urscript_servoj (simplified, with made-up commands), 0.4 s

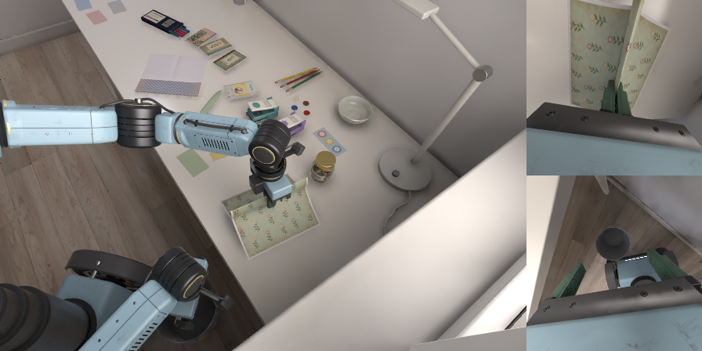R joints 59 -14 -68 54 -131 94 -118, 449 120 -9, 0 0 -100, 0 -100 0, 110. L joints 58 35 -37 61 55 -98 48, 576 360 64, 8 -9 -99, 61 -79 12, 2. Torso joints 188. Camera 597 0 758, -6 53 -85, 98 18 4
right: servoj([1.0306, -0.2529, -1.1905, 0.9509, -2.2930, 1.6380, -2.0679])
right: rq_move(0)
left: servoj([1.0145, 0.6041, -0.6502, 1.0733, 0.9641, -1.7091, 0.8428])
left: rq_move(251)
set_torso([0.188])

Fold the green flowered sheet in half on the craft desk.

left: servoj([0.8751, 0.7016, -0.3932, 1.2461, 1.1991, -1.5764, 0.8095])
left: rq_move(255)
